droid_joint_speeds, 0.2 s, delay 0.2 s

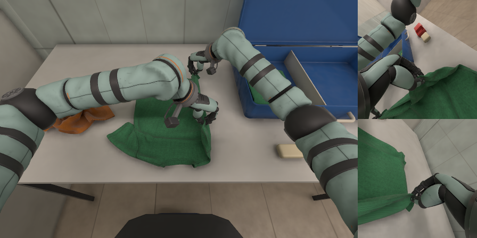R joints 72 28 -34 65 79 -73 6, 687 -64 71, 10 4 -99, 67 74 9, 0, tips 14 37 103, 18 48 105, 3 43 103. L joints 80 35 -60 109 92 -73 28, 435 -74 105, 1 -3 -100, -18 98 -4, 0, tips 14 -35 103, 18 -47 105, 4 -47 104. Torso joints 173. Base. Head 0 44. Camera 187 -1 495, 55 0 -84, 0 -100 0

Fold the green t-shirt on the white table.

[0.04, -0.10, -0.04, -0.06, -0.08, 0.05, 0.04, 1.00, 0.000, 0.000, 0.000, 0.000, 0.000, 0.000, 0.000, 0.000, 0.000, -0.14, 0.23, 0.05, 0.15, 0.04, 0.05, -0.13, 1.00, 0.000, 0.000, 0.000, 0.000, 0.000, 0.000, 0.000, 0.000, 0.000, 0.000, 0.000, 0.000, 0.00, 0.00, 0.00]
